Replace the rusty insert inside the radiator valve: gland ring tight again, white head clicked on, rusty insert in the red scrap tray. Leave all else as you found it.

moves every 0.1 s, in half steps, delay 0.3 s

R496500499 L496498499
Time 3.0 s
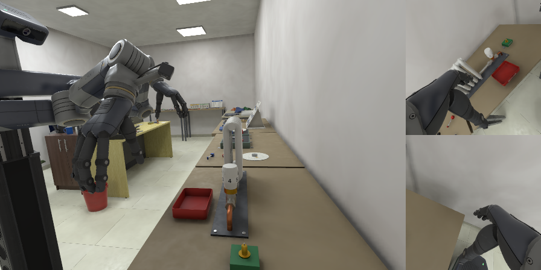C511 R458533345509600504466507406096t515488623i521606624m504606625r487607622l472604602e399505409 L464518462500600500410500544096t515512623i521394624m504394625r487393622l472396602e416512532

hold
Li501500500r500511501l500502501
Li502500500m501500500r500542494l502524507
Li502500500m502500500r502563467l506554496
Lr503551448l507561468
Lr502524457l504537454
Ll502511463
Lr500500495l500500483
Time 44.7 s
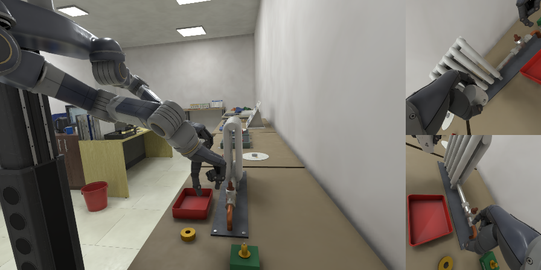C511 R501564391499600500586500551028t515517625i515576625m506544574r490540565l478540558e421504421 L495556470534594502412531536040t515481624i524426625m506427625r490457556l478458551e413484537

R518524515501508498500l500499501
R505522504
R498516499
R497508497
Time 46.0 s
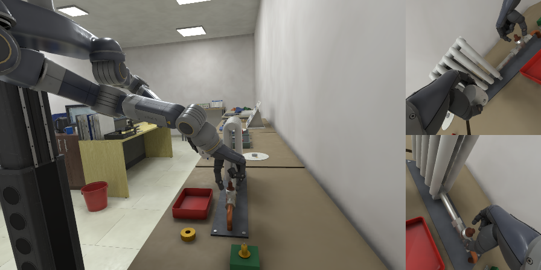C511 R516568402500600500594500534025t515519625i515574625m506544574r490540566l478539560e423501421 L496556470534594502412531536040t515481624i524426625m506427625r490457556l478458551e413484537

Rt502522492i504478492m500500498r500500498l500501498 Li497514497m501512496
Rt500504500i500496500m500500501r500500501l501500500
Rt501519494i503481493m500500499r500500499l501500499
R496496499t504536481i507465479m500500497r500500497l500500498
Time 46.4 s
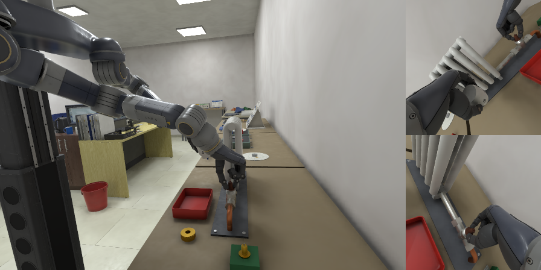C511 R516568402500600500594500534004t516533624i516560625m507544574r490540566l478539560e423501421 L496556470534594502412531536040t515481624i524426625m506427625r490457556l478458551e413484537

R498492499t506543472i509458470r500500497l501500497
R499486497t506538477i508462475m500500497r500500497
R499478497t506537480i508463478m500500497r500500497l501501498
R499474497t505533483i507465480m500500497l500500498
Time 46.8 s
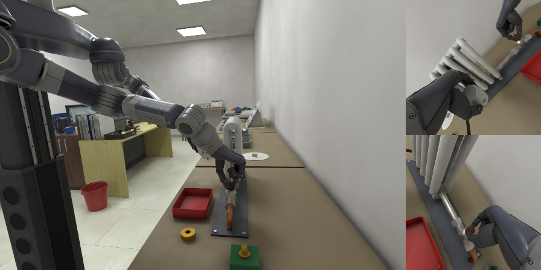C511 R516568402500600500594500534000t515537624i517558625m507544571r490540563l479539557e423501421 L496556470534594502412531536040t515481624i524426625m506427625r490457556l478458551e413484537

R496478499t504530485i506468483m500500497r500500497l500500498
R496480499t504526488i506472486m500500497r500501497l500500498
Rt503523490i504475488m500500497l500501498
Rt503520492i504477490m500500497r500501498l500501498
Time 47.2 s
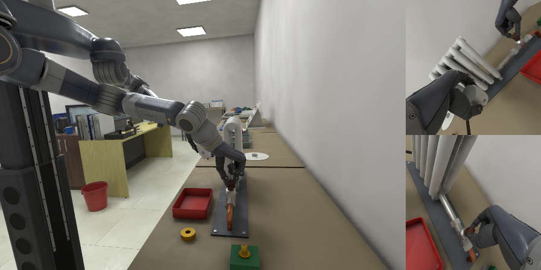C511 R516566402500600500594500534000t515537623i516558625m507544568r490540560l479540555e423500421 L496556470534594502412531536040t515481624i524426625m506427625r490457556l478458551e413484537

Rt503519492i504478491r500501498
R499500497t502518493i502480491m500501498l500501499
R498494499t502515494i503482493r499501499l500501499
R496486500t502514495i503484494r499501499
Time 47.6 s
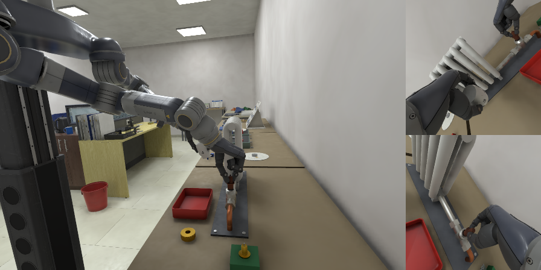C511 R516563402500600500594500534000t515537624i517558625m507544564r490541558l479540552e423499422 L495556470534594502412531536040t515481624i524426625m506427625r490457556l478458551e413484537

R487482501501498496500t502513496i503486495
R474484505505496493500t501512496i502487495r500501499e479498511
R456500514507492488500e458512514
R443516521509488482500t501509497i501490496e436532512
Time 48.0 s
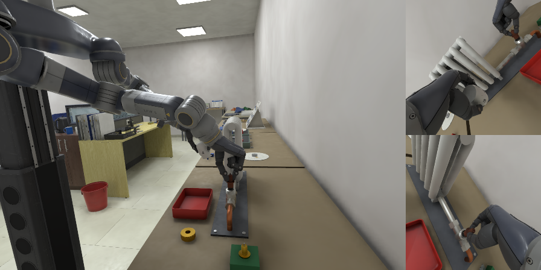C511 R516562402500600500594500534001t515536624i516558625m507545563r490542556l478541551e423499422 L496556470534594502412531536040t515481624i524426625m506427625r490457556l478458551e413484537

R428528526510484478500t501505499i501494498e417550505
R421534528511482476500t501504499i501495499m500500501r500500501l500500501e402560493
R422540526511484476500i501496499m500499502r500499502l501500502e399564479
R429544525511486476500m500499503e405560469
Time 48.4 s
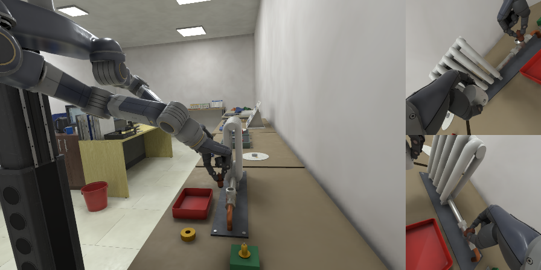C511 R506563407512599506590487541002t515535624i516558625m507545563r490543556l478541551e413502425 L496556470534594502412531536040t515481624i524426625m506427625r490457556l478458551e413484537

R444550519510488480500r500499502l501499502e426546470
R456554515506490485500e458522482
R471552510504494491500e484504496
R483544506502496494500e504498501
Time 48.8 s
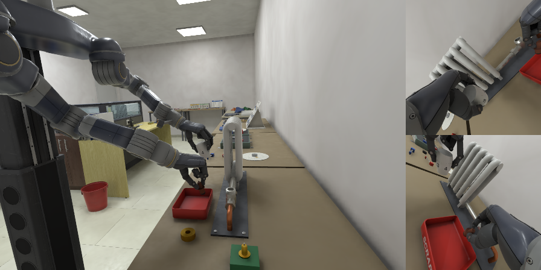C511 R490573413528595515581468550002t516534624i516559625m507544565r490542558l479541553e391516421 L495556470534594502412531536040t515481624i524426625m506427625r490457556l478458551e413484537

R490528503e511496504
R496514500e512494507
R496508499e509494505
Rt501505499i501492498
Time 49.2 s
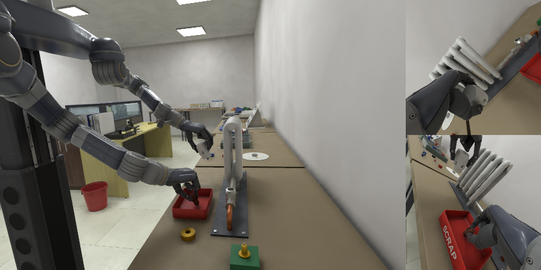C511 R485583416534592519576462552002t516535624i516559625m507544566r490541559l479540554e385519419 L496556470534594502412531536040t515481624i524426625m506427625r490457556l478458551e413484537

Rt501505499i501491497m500500499r500501499l500501499
Rt501506499i501489497r500501498l500501498
Rt501505499i501492498l500500499
Rt500502499i500497499r500499500l500499500
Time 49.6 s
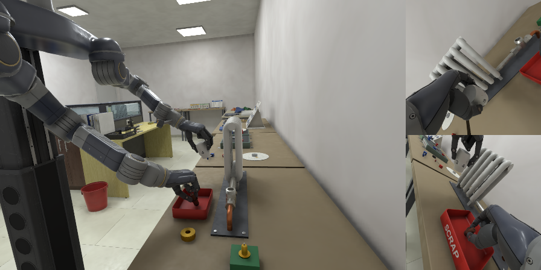C511 R485584416534592519576461552001t516536624i516560626m507544566r490541559l479540554e387517420 L495556470534594502412531536040t515481624i524426625m506427625r490457556l478458551e413484537

Rt500499500i500501500m500500501r500499501l500499501
Rt500497500i500502500
R498506499500500500500t500496500i500503500r500500501
Rt500494500i500504500
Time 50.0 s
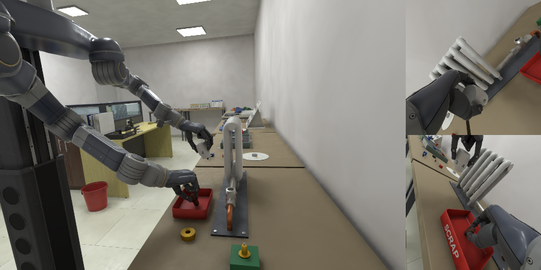C511 R485584416534592519576461552001t516536624i516560626m507544565r490542558l478541552e387517420 L495556470534594502412531536040t515481624i524426625m506427625r490457556l478458551e413484537

Rt500491500i500506499m500500502r500499503l500500502
Ri500505499r500498503l500500503
Ri500504500r500498503l500500503
Rm499500506r500500502l500500503
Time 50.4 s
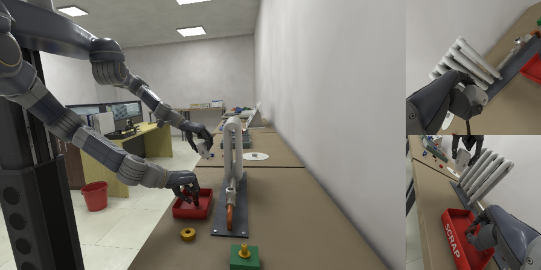C511 R485584416534592519576461552009t516532624i515566626m507544566r490541559l478540553e387518420 L496556470534594502412531536040t515481624i524426625m506427625r490457556l478458551e413484537

R498496499i500499501r500500502
R498488499i500498500m500500505r500500502e507488509
R499480497m500500502r500500502l501500501e513478516
R502468490500502500500t499500501r500501503l501499502e519468522
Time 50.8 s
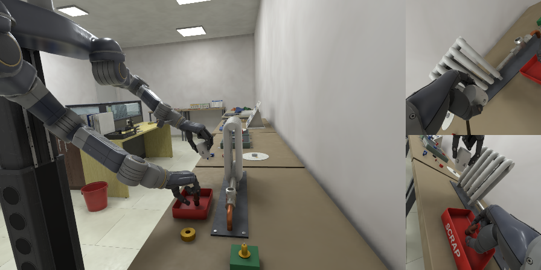C511 R485585416534592519576461552017t516526624i515571625m506544571r490540562l478540557e387518420 L496556470534594502412531536040t515481624i524426625m506427625r490457556l478458551e413484537

R507458477499504502500m500500501e520470520 Lt501473493i499514498
R512458456499508504500e526482512
R519462437497512503500e535490504
R526468420497514503500e545496500
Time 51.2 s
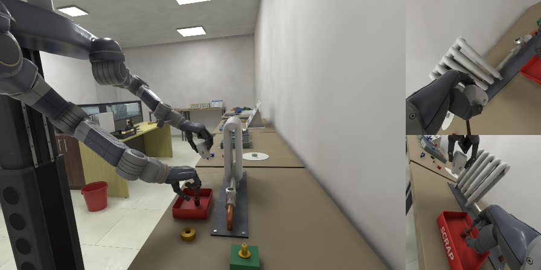C511 R486579414534592519577461551016t515525624i516569625m506544574r490540565l479540559e389513423 L496556470534594502412531536040t515481624i524426625m506427625r490457556l478458551e413484537

R530474409496516505500e550508491
R531478405496518505500e549518482
R535480406495518507500
R539486408496518511500
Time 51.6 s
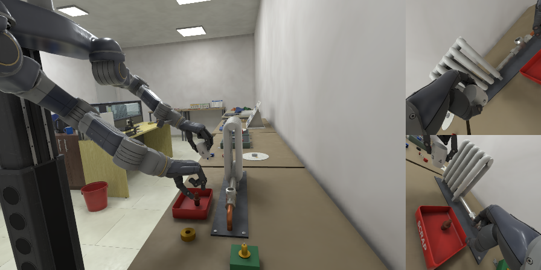C511 R491571399533594513582465545016t515525625i515569625m506544574r490540566l479539560e397511424 L495556470534594502412531536040t515481624i525426626m507426625r490457556l478458551e413484537

R544496410496518516500e587496473
R551506415497518520500e598486466
R556512414497518525500 Lt503473493m499512496
R555514416497518525500
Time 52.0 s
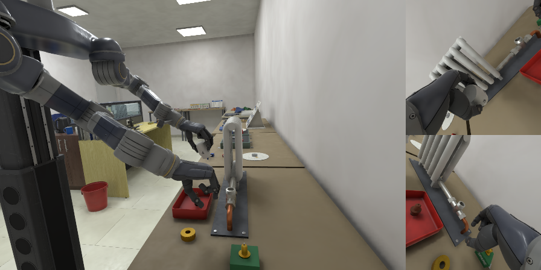C511 R499568378527596506590473534016t515525625i515569625m506544574r490540566l479539560e410514419 L495556470534594502412531536040t515481624i525426626m507426625r490457556l478458551e413484537

R550518423497516525500
R537524441497512518500
R524532458496510511500e537496465
R510534478e517502477
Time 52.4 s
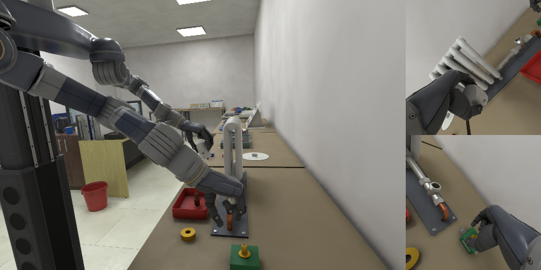C511 R511572359508600502597492521016t515525625i515569625m506544574r490540566l479539560e432511409 L496556470534594502412531536040t515481624i524426626m506426625r490457556l478458551e413484537

R502532494499502502500
R498524499
R496514499
R496506499
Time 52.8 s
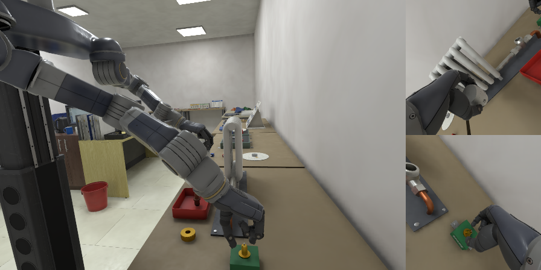C511 R516579351500600500599500516016t515525625i515569625m506544574r490540566l479539560e441510401 L496556470534594502412531536040t515481624i524426626m506426625r490457556l478458551e413484537

R498502499
hold
hold
R501502496501500498500t500505500i499496500
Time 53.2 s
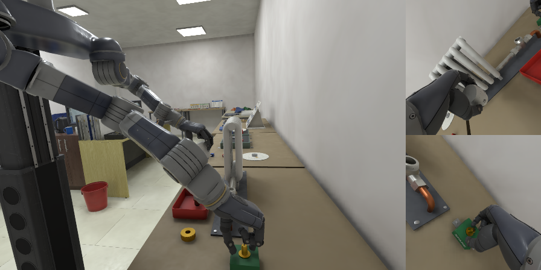C511 R516582352499600500599501516016t515525625i515569625m506544574r490540566l479539560e441511399 L496556470534594502412531536040t515481624i524426626m506426625r490457556l478458551e413484537

R504504495t500506500i499495500
Rt500506500i500495500
R499500497t500506500i501494500
R499500497t500505500i501494500
Rt500505500i500494500
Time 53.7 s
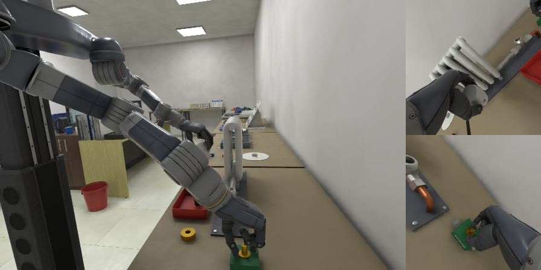C511 R516582351500600500599500516011t515529625i515566626m506544574r490540566l479539560e441512399 L495556470534594502412531536040t515481624i524426626m506426625r490457556l478458551e413484537

Rt500501500i500494500
Rt500503499i500498499
R498498499t501507498i501494498m500500499r500500499l500500499
R496492499t501512496i501491496m500500497r500500497l500500497
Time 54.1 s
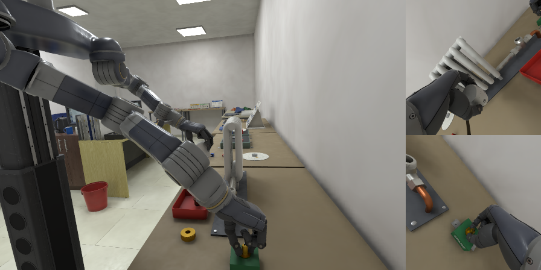C511 R517583351500600500599500516003t515534625i516560626m506544574r490540566l479539560e442512398 L495556470534594502412531536040t515481624i524426626m506426625r490457556l478458551e413484537

R496482499t501514496i502488496l501500497
R498474499m500500497r500500497
R498468499m500500497r500500497l501501498
R497468497t501512496m500500497l500500498
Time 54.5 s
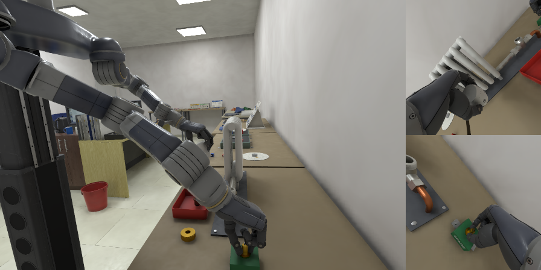C511 R517582351500600500599500516002t515535625i516559626m506544573r490540565l479539558e441512399 L496556470534594502412531536040t515481624i524426626m506426625r490457556l478458551e413484537

R496474499m500500497r500500497l500500498e506486507
R498482499m500500497r500500497l500500498e507488505
Re504494501 Lt504472493i497514497
Rm500500497r499501497l500501498
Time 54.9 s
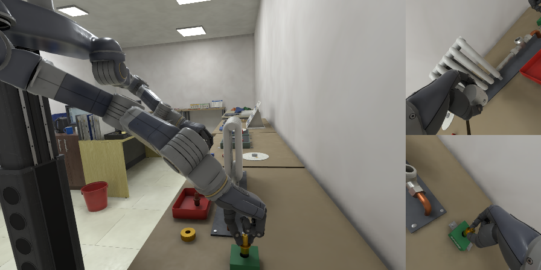C511 R516576351500600500599500516001t515536625i516559626m507544570r491540561l479540555e442510400 L495556470534594502412531536040t515481624i524426626m506426625r490457556l478458551e413484537

hold
Rm500500497l500501498
R498496499
R496488509m500501498r500501499l500501499 Lt501472493m501511497
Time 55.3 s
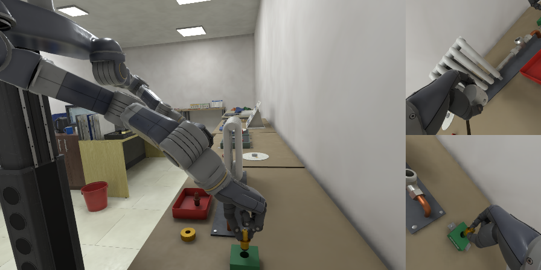C511 R517574351500600500599500516001t515536624i516559626m507544566r490540558l479540553e443508401 L496556470534594502412531536040t516481624i523426626m506427625r490457556l478458551e413484537

R496476522500498500500
R497458542498496499500
R497444561500496500500r500502499e478472543
R495448577500496500500e471468549
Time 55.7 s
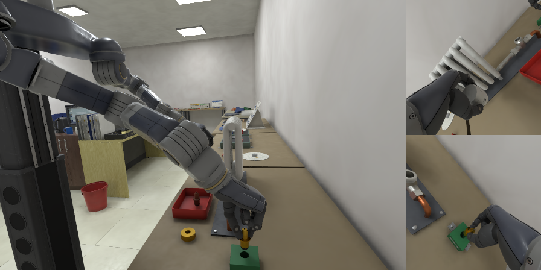C511 R517573352500600500599500516001t515536624i516559626m507545563r490541557l478541551e442508402 L496556470534594502412531536040t517481625i523426626m506427625r490457556l478458551e413484537

R495460588500494500500e463474548
R494476596500494500500e457480546
R495484599500496500500e455484541
R494488600500496500500e454486536
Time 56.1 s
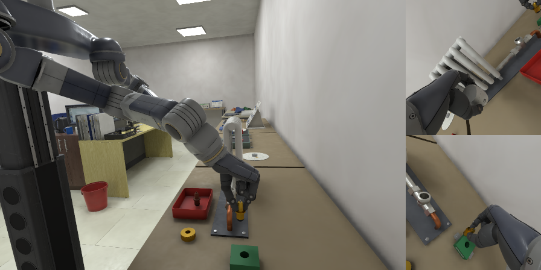C511 R516563365500600500598500519001t515536624i516559626m507545563r490543556l478542551e437502411 L496556470534594502412531536040t516481625i523426626m506426625r490457556l478458551e413484537

R495490599500494500500e459486530
R494498583e469490520 Lt501473493i499514497
R495506560500498500500e478496513
R496518535503498499500
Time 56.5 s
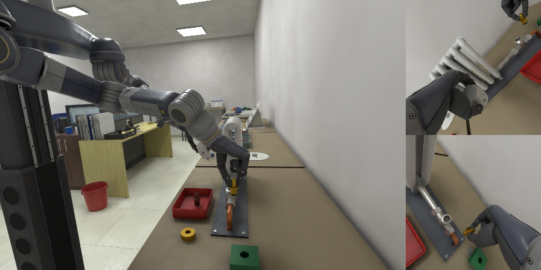C511 R516558387500600499598500522001t515536624i516559626m507545563r490543556l478542551e427499420 L496556470534594502412531536040t516481625i523426626m506426625r490457556l478458551e413484537

R498524512
R498522499
R499518497500500500500
R498512499
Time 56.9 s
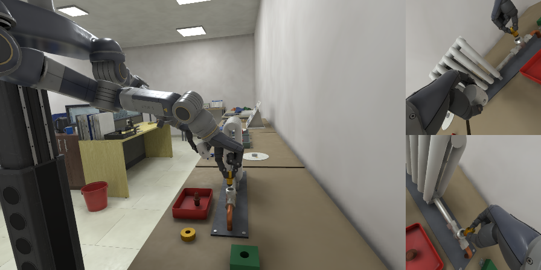C511 R515560402500600500597500525001t515536624i516559626m507545563r490543556l478542551e421498424 L495556470534594502412531536040t515481625i524426626m507426625r490457556l478458551e413484537

R496508499
R496504499
hold
hold
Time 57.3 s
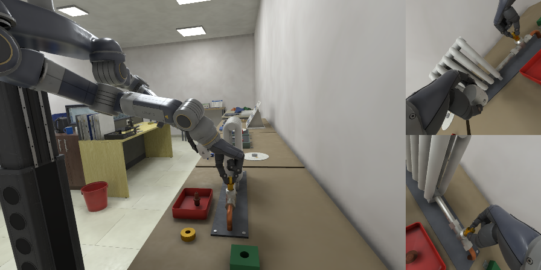C511 R516564402500600500597500525001t515536624i516559626m507545563r490543556l478542551e421500423 L496556470534594502412531536040t515481625i524426626m507426625r490457556l478458551e413484537

R496508499
R496512499
R496520499
R497530497
R497536497
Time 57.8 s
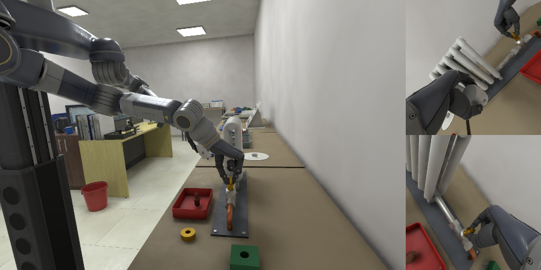C511 R516565402501600500597499525001t515536624i516559626m507545563r490543556l478542551e421500423 L495556470534594502412531536040t515481625i524426626m507426625r490457556l478458551e413484537

R495542496e503514493
R495546496e501514492
R495548496e499518491
R494544498e501518492
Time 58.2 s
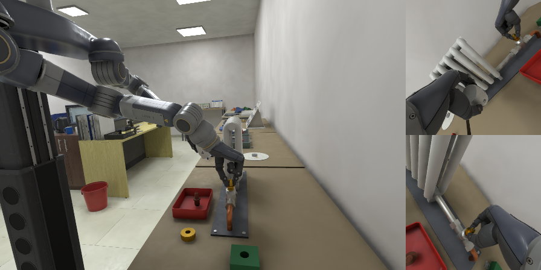C511 R516567403502600500597498525001t514536624i516559626m507545563r490543556l478542551e421502422 L495556470534594502412531536040t515481625i524426626m507426625r490457556l478458551e413484537

R494546498
hold
hold
hold
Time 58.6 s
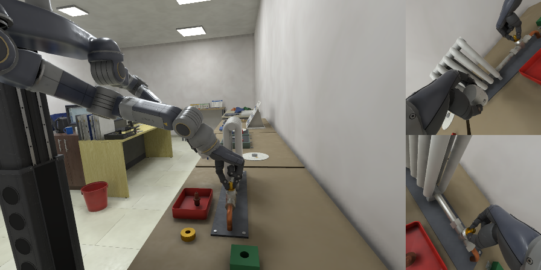C511 R516569402503600500597497524002t514535624i516558625m507545563r490543556l478542551e421503421 L494556470534594502412531536040t515481625i524426626m507426625r490457556l478458551e413484537

R494540498
R494534498
R494522498
R494510498
R494502498
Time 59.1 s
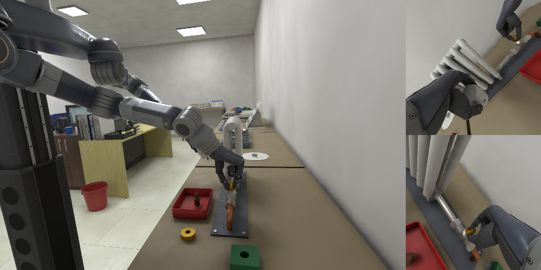C511 R516569402502600500597498524002t514535624i516558625m507545563r490543556l478542551e421503421 L495556470534594502412531536040t515481625i524426626m507426625r490457556l478458551e413484537

R494496500
hold
hold
hold
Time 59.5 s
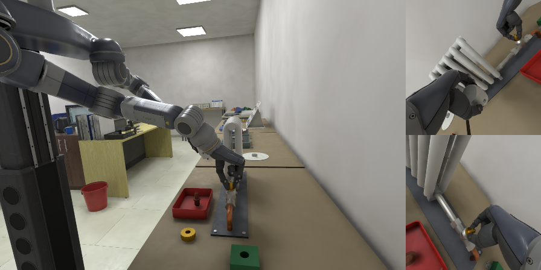C511 R516569402501600500597499525002t514535624i516559626m507545563r490543556l478542551e421503422 L496556470534594502412530536040t515481625i524426626m507426625r490457556l478458551e413484537

hold
Rt501508498i501490497
Rt500503499i500497499
Rt500499500i500501500
Rt500498500i500502500
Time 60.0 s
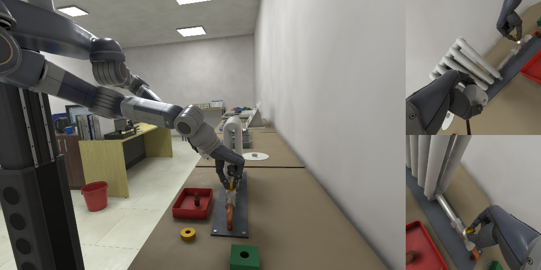C511 R516568402500600500597500525002t514536624i516559626m507545563r490543556l478542551e421502422 L496556470534594502412531536040t515481625i524426626m507426625r490457556l478458551e413484537

R496498499t501497500i500503500
Rt500495500i499504500 Lt503472493m499512497
Rt500488500i499511499m500498503r500498504l500498504
Rt500481500i499517499m500499503l500499503
Ri500515500m500499507r500498507l501498506
Rt501490500m500499507r500499504l500500503
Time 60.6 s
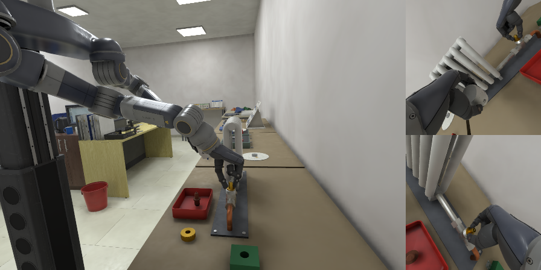C511 R515568403500600500597500525007t514533624i515563626m507545563r490543556l478542551e421502422 L495556470534594502412531536040t515481625i524426626m506426625r490457556l478458551e413484537

Ri501502500m499500506r500500504l500500503
Rm499500504r500500502l500500502
Rr500500502
Rm500500502r500500502
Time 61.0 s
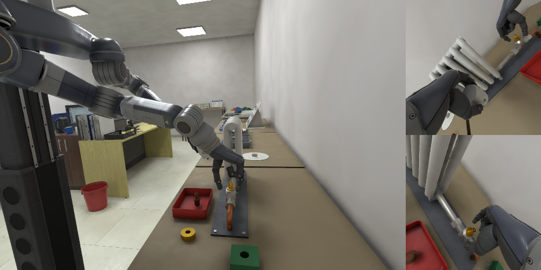C511 R515568402500600500597500525032t515515624i515580626m507543570r490541562l478540556e421502422 L496556470534594502412531536040t516481625i524426626m506426626r490457556l478458551e413484537

R499498497l501500501
R499492497r500499501
R496484499
R489476494500496500500e500486506 Lt501473492
R480474486500490500500
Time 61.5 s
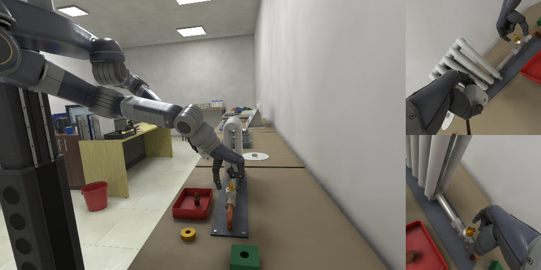C511 R516568402500600500597500525034t515513625i515580625m506543574r490541566l479540559e421502422 L496556470534594502412531536040t516481625i524426626m506426626r490457556l478458551e413484537

R467484475500482500500
R454498464500474500500
R444508456500468500500
R437516451499464502500e500532483
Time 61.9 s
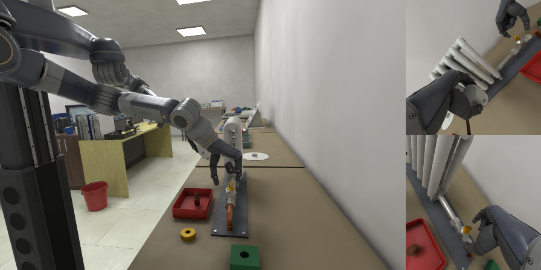C511 R513563401500600500595500530034t515513625i515580625m506543574r490540566l479540559e420500423 L496556470534594502412531536040t515481624i524426626m506426626r490457556l478458551e413484537

R437520451500464500500e505530481
R437522451502466501500
R442528455502470501500
R451538460500474500500
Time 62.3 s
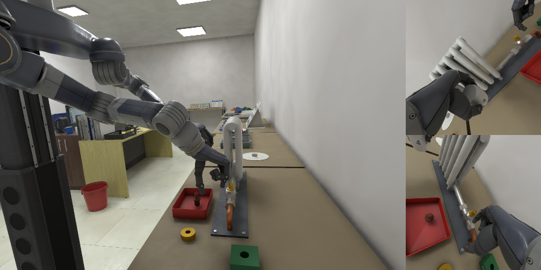C511 R500566391501600499585500553034t515513625i515580625m506543574r490540566l479540559e419506420 L496556470534594502412531536040t515481624i524426626m506426626r490457556l478458551e413484537

R459550466499478502500
R466558472499484502500e498530476
R473554481500490500500
R480544486500494500500
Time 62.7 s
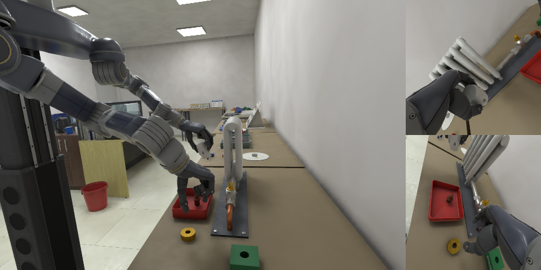C511 R489573382501600500571500570034t515513625i515580625m506543574r490540566l479540559e419515415 L495556470534594502412531536040t515481624i524426626m506426626r490457556l478458551e413484537

R486530491500496500500
R492516493500498500500
R495508496
hold
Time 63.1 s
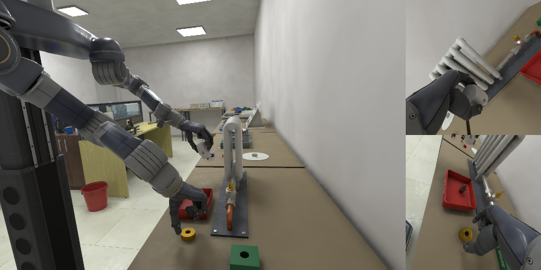C511 R484584378500600500566500575034t515513625i515580625m506543574r490540566l479540559e418521410 L496556470534594502412531536040t515481624i524426626m506426626r490457556l478458551e413484537

hold
hold
R500514500t500505500i500495500
R500528500
R499522497502500501500t500505500i500495500
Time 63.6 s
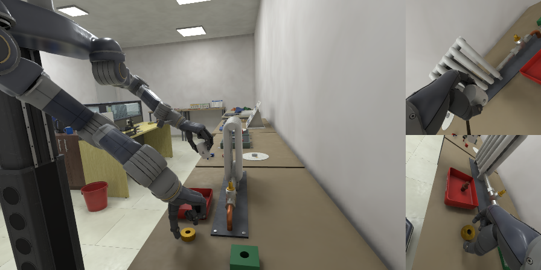C511 R483586378500600500565500576034t515513625i515580625m506543574r490540566l479540559e417522409 L496556470534594502412531536040t515481624i524426626m506426626r490457556l478458551e413484537

Rt500504500i500495500
Rt500504500i500495500
Rt500504500i500495500
Rt500504500i500495500
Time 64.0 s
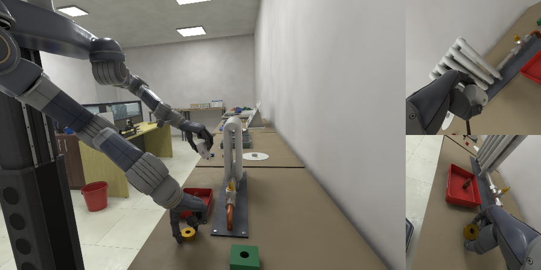C511 R484590378500600500565500576027t515518625i515575625m506543574r490540566l479540559e417524408 L496556470534594502412531536040t515481624i524426626m506426626r490457556l478458551e413484537

Rt500502499i500497499
R498494499t501509498i501491498m500500498r500501498l500500499
R498486499t501515496i502485496m500500497r500500497l500500497e504492506
R498474499t501518496i502484496m500500497r500500497e505488508
R496468499i502483496m500500497r500500497e504490508
